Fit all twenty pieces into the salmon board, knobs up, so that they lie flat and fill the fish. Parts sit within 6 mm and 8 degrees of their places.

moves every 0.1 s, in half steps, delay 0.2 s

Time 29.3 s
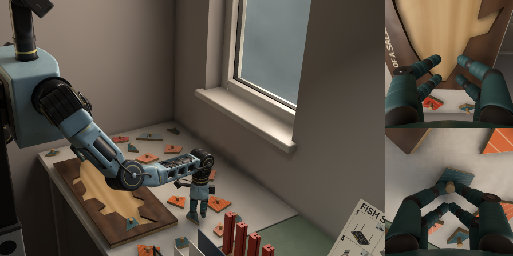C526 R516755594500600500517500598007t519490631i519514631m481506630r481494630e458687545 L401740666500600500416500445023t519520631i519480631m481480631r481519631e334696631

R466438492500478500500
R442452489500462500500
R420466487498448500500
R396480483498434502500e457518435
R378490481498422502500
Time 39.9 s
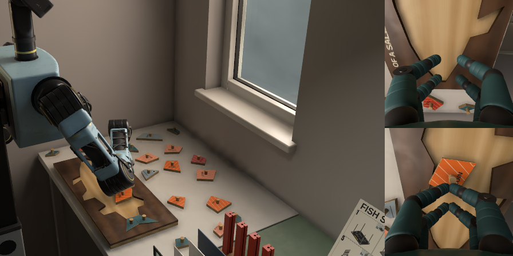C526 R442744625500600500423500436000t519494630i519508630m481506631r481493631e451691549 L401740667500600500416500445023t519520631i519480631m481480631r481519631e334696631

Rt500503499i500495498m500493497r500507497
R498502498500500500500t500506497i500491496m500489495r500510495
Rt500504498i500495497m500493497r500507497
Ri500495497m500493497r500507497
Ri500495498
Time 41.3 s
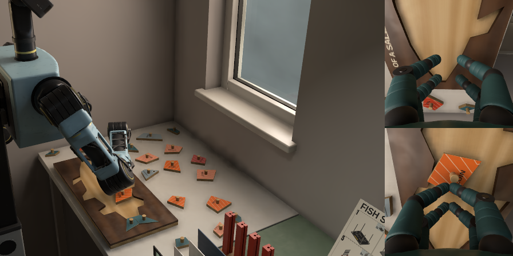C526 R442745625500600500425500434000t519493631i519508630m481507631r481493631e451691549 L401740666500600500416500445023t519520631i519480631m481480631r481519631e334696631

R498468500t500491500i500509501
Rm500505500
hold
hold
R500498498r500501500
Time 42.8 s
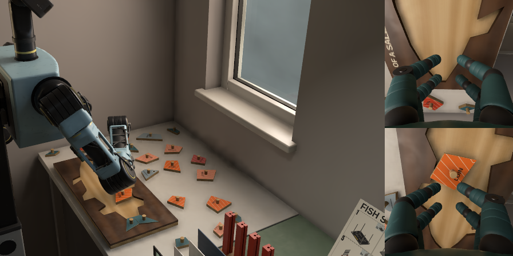C526 R442740625500600500425500434024t519480631i519520631m481520631r481480631e452690549 L401740666500600500416500445023t519520631i519480631m481480631r481519631e334696631

R500524478
R500516480
R500506486
hold
hold
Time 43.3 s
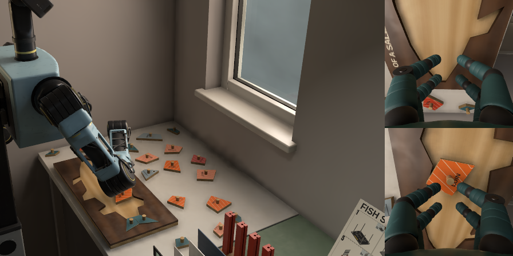C526 R442743622500600500425500434024t519480631i519520631m481520631r481480631e452690546 L401740666500600500416500445023t519520631i519480631m481480631r481519631e334696631

hold
R498514498
R496528498
R496538498
R496534498
R498524498
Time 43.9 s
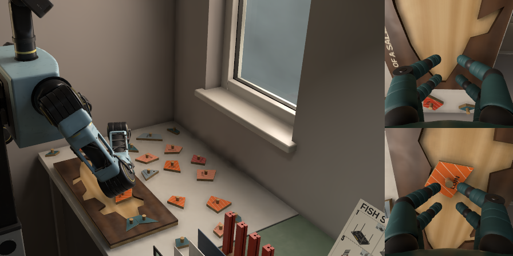C526 R442746622500600500425500434024t519480631i519520631m481520631r481480631e451691546 L401740666500600500416500445023t519520631i519480631m481480631r481519631e334696631

hold
hold
Rt500504500i500495500m500495500r500505500
hold
Rt500504500i500494500m500495500r500505500
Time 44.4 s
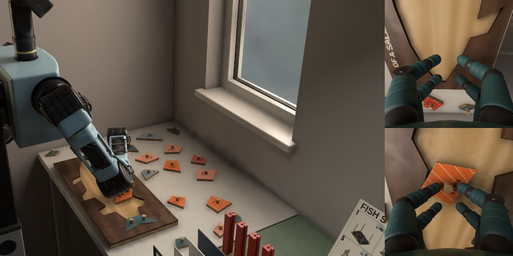C526 R442750621500600500425500434023t519480631i519520631m481519631r481480631e451691546 L401740666500600500416500445023t519520631i519480631m481480631r481519631e334696631

Rt500504500i500494500m500495500r500505500
Rt500504500i500495500m500495500r500505500
Rt500504500i500494500m500495500r500505500
Rt500499500i500499500m500495500r500505500
Rm500495500r500505500
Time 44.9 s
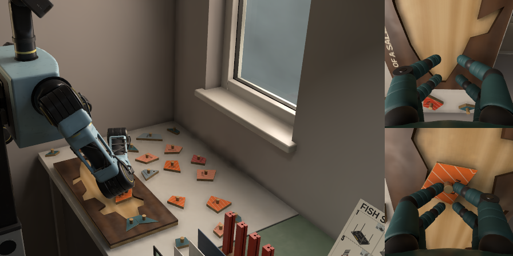C526 R442750621500600500425500434011t519486631i519513632m481512631r481488631e451691546 L401740666500600500416500445023t519520631i519480631m481480631r481519631e334696631

Ri500500499m500495500r500505500
Rt500501500i500497499m500497500r500503500
Rt500504499i500492497m500496498r500504498
Rt500507497i500487495m500491495r500508495
R498494500t500509496i500485493m500488493r500512493
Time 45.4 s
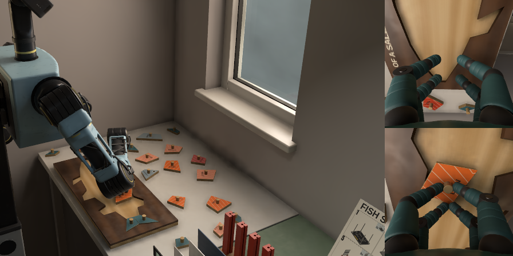C526 R442750621500600500425500434011t519485631i519513632m481507632r481493631e451691546 L401740666500600500416500445023t519520631i519480631m481480631r481519631e334696631

R498474500t500508497i500486494m500489494r500511494
R498452500500498500500
R498450500500494500500
R498464502500490500500t500508497
R498482504500482500500
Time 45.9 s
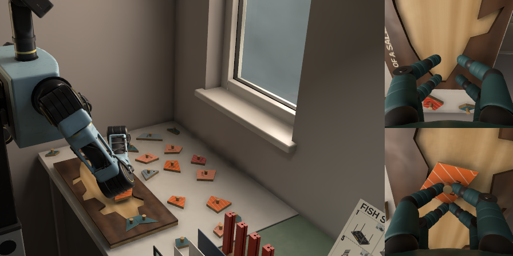C526 R441746622500600500425500434007t519487630i519510631m481505630r481494630e452690546 L401740666500600500416500445023t519520631i519480631m481480631r481519631e334696631

R498492506500476500500
R498496506500472500500
R498498508500472500500
R498500506500476500500
R496506504500480500500
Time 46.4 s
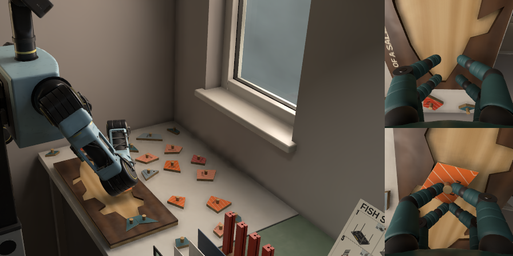C526 R441742623500600500434500424007t519487630i519510631m481505630r481494630e454689547 L401740666500600500416500445023t519520631i519480631m481480631r481519631e334696631

R498520502
R498532500
R500530500500496500500
hold
hold
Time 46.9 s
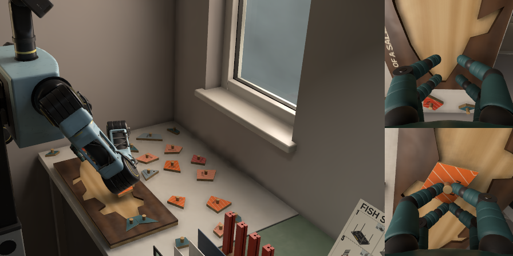C526 R441745624500600500443500418007t519487630i519510631m481505630r481494630e454689548 L401740666500600500416500445023t519520631i519480631m481480631r481519631e334696631

R498502498
hold
hold
R498498496500498500500
R496496494500494500500
R496500494
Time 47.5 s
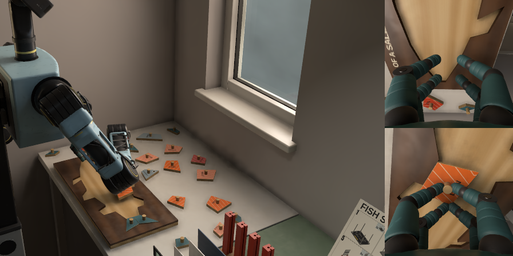C526 R441747624500600500444500417007t519487630i519510631m481505630r481494630e454689548 L401740666500600500416500445023t519520631i519480631m481480631r481519631e334696631

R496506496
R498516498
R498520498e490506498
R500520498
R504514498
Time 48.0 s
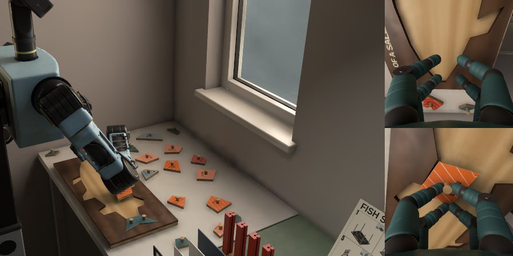C526 R441749623500600500446500416007t519487630i519510631m481505630r481494630e454689548 L401740666500600500416500445023t519520631i519480631m481480631r481519631e334696631

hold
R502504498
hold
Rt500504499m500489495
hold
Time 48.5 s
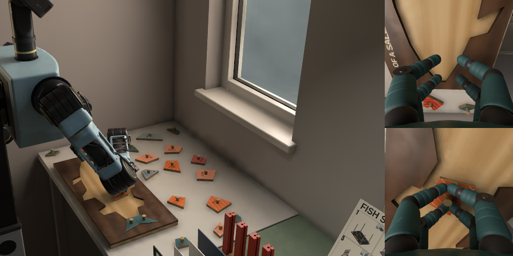C526 R441751623500600500446500416000t519491629i519504628m481505630r481494630e453690548 L401740666500600500416500445023t519520631i519480631m481480631r481519631e334696631

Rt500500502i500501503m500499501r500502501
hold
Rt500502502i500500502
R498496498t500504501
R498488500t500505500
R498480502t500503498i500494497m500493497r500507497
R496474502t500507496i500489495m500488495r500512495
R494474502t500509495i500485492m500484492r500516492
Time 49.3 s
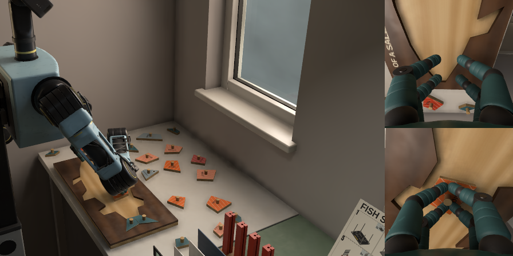C526 R441750623500600500446500416000t519493632i519506632m481507632r481493632e453689548 L401740666500600500416500445023t519520631i519480631m481480631r481519631e334696631

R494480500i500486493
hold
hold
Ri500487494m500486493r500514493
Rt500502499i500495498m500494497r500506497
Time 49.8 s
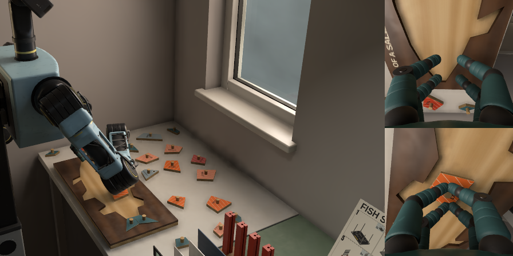C526 R440746623500600500446500416000t519493631i519505631m481506632r481495631e454689548 L401740666500600500416500445023t519520631i519480631m481480631r481519631e334696631

Rr500505497
R500496498t500501499i500496498m500495497r500504497
R500484498t500497500i500502499m500501499r500498499
R500472498t500490500i500511500m500510500r500490500
R498462498t500487500i500516500m500515500r500485500
R498462498t500490500r500487500
Rm500508500r500492500
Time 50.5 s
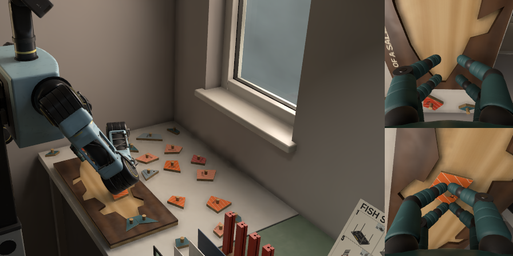C526 R441744623500600500446500416007t519487631i519510631m481510631r481489631e454689548 L401740666500600500416500445023t519520631i519480631m481480631r481519631e334696631

R498486500t500499500i500503500m500503500r500497500
hold
hold
Rr500501500
Rt500501500i500499500m500499500
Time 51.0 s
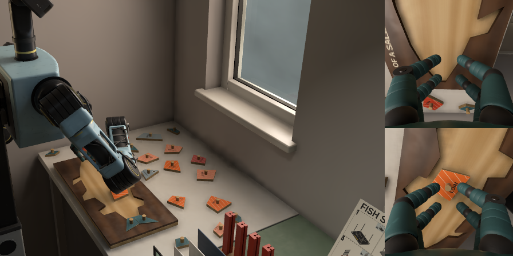C526 R440740624500600500446500416025t519479631i519520631m481521631r481479631e455688549 L401740666500600500416500445023t519520631i519480631m481480631r481519631e334696631

R496504500
R488518506
R480530512
R476526516
R478516514502500498500
R484504510
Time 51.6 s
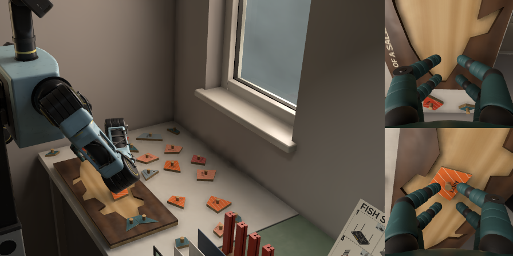C526 R438743625500600499446499416023t519480631i519519631m481520631r481480631e453689550 L401740666500600500416500445023t519520631i519480631m481480631r481519631e334696631

hold
R496498500
hold
hold
R498516498
R498530498
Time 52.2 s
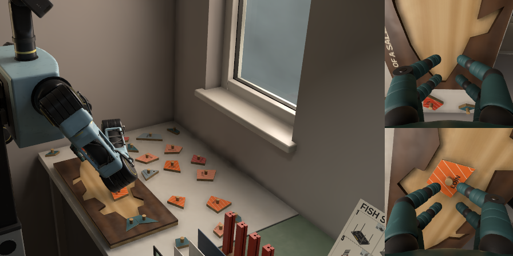C526 R436744626501600500446501416023t519480631i519519631m481520631r481480631e452689552 L401740666500600500416500445023t519520631i519480631m481480631r481519631e334696631

R498540498
R498536498
R498524498
hold
hold
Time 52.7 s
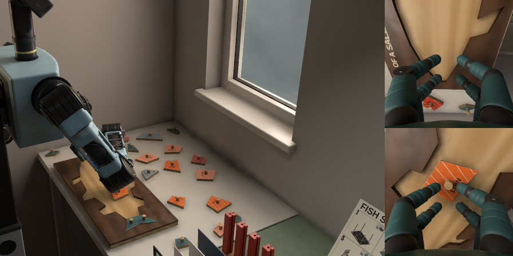C526 R436749626500600500446500416023t519480631i519519631m481520631r481480631e451690552 L401740666500600500416500445023t519520631i519480631m481480631r481519631e334696631

Rt500505500i500495500m500495500r500505500
hold
Rm500495500r500505500
Rt500505500i500495500m500495500r500505500
Rt500505500i500495500m500495500r500505500
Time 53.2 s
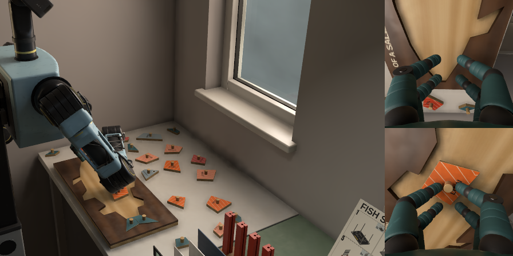C526 R436750626500600500446501416015t519484631i519516631m481516631r481484631e451690551 L401740666500600500416500445023t519520631i519480631m481480631r481519631e334696631

Rt500505500m500495500r500505500
Rt500499500i500501500m500495500r500505500
Rm500495500r500505500
Ri500500499m500495500r500505500
Rm500495500r500505500
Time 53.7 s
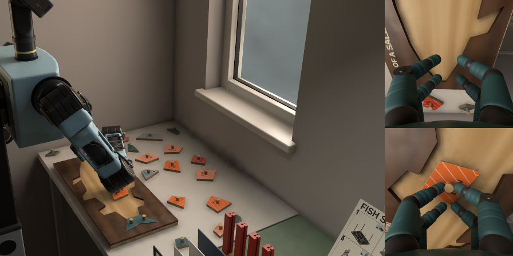C526 R436750626500600500446501416011t519487632i519514632m481509631r481490631e451690551 L401740666500600500416500445023t519520631i519480631m481480631r481519631e334696631

Rt500505499i500493498m500496498r500504498
Rt500508497i500489496m500491495r500508495
R500494498t500510496i500485494m500488493r500512493
R500474498
R500450498
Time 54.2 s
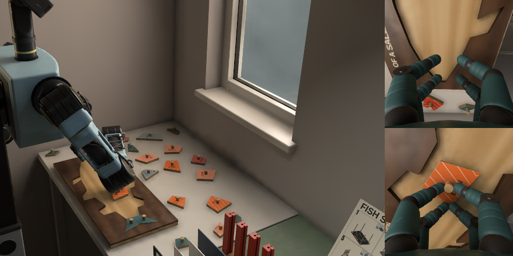C526 R436750626500600500446501416008t519488631i519513631m481506631r481494630e451690551 L401740666500600500416500445023t519520631i519480631m481480631r481519631e334696631

R502446496
R504458494500498500500
R510476492
R514490490498496500500
R516496488
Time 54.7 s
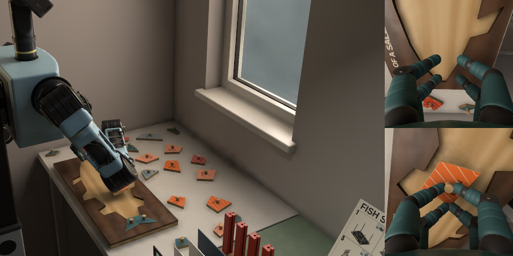C526 R437743626501600501446501416008t519489630i519512631m481505630r481494630e453689551 L401740666500600500416500445023t519520631i519480631m481480631r481519631e334696631

R516498488
R514500490500498500500
R512504492500498500500
R508520494e494504492
R504534494
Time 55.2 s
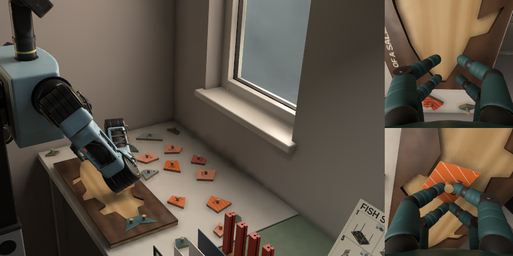C526 R440742624500600500448500415008t519489630i519512631m481505630r481494630e455688549 L401740666500600500416500445023t519520631i519480631m481480631r481519631e334696631

R500532496
hold
hold
hold
hold
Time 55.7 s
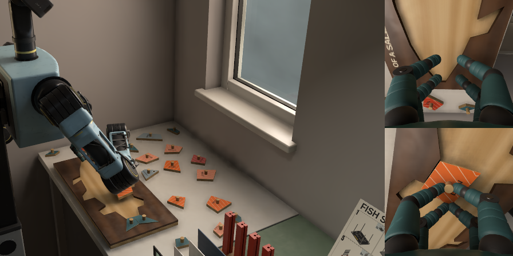C526 R441747624500600500448500414008t519489630i519512631m481505630r481494630e454689548 L401740666500600500416500445023t519520631i519480631m481480631r481519631e334696631

R500498498500498500500
R498498500500496500500
R498500500
R498508500
R500516498
R500520498
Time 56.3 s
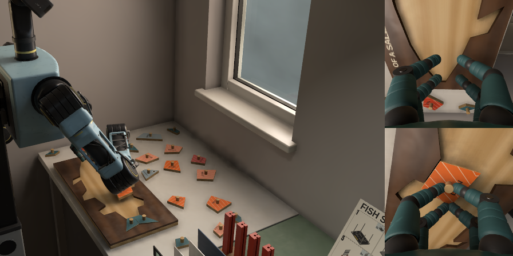C526 R441747624500600500450500414008t519489630i519512631m481505630r481494630e454689549 L401740666500600500416500445023t519520631i519480631m481480631r481519631e334696631

R502520498
R502514498
hold
R502504498
hold
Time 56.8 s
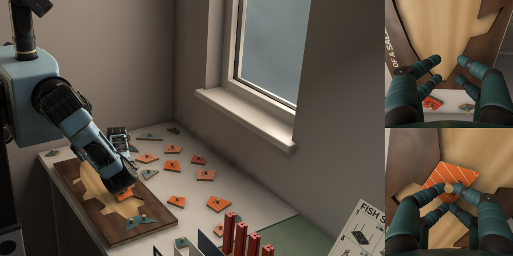C526 R441751624500600500450500414008t519489630i519512631m481505630r481494630e453689549 L401740666500600500416500445023t519520631i519480631m481480631r481519631e334696631

hold
Rt500506498i500490496m500492496r500508496
Rt500502500i500496499m500497499r500503499
Rt500499500i500501500m500501500r500499500
Rt500497500i500503500m500503500r500497500
Rt500495500i500505500m500505500r500495500
Rt500491500i500508500m500512500r500489500
Rt500495500i500508500
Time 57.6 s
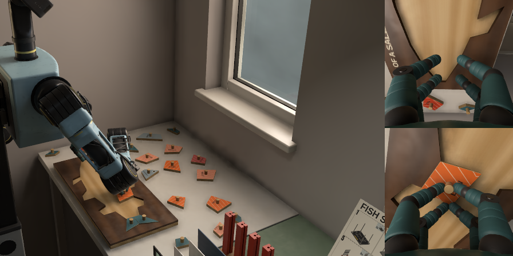C526 R442751624500600500450500414012t519486631i519514631m481508631r481492630e453689548 L401740666500600500416500445023t519520631i519480631m481480631r481519631e334696632

Rt500497500i500505500
R498494500r500496500
R500472500i500498500
R504452500500502500500m500501500
R516452502500508500500
